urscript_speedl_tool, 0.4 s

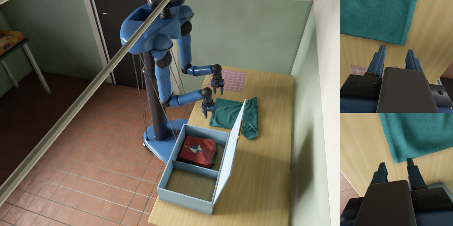R 202 1391 1355, 13 99 -5, 93 -13 -33, 43. L 300 1391 1620, 12 99 -5, -93 13 35, 44. Base. Camera 1469, -5 70 71, 100 7 0

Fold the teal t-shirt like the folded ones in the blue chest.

speedl(in_tool([-0.021, 0.006, 0.121, 0.21, 0.00, -0.07]), a=5) # right
rq_move(154) # right
speedl(in_tool([0.025, 0.022, 0.116, -0.21, -0.01, 0.00]), a=5) # left
rq_move(142) # left
set_base([0.000, 0.000, 0.000])
